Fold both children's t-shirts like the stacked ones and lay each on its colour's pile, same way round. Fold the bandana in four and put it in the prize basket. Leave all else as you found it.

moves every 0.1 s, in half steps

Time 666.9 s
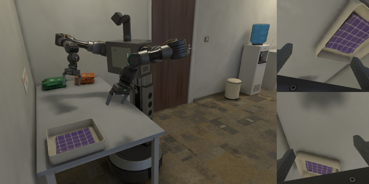C521 R366617596493592461571533563110e333535667 L462617504456590504435471430110e552538504

done
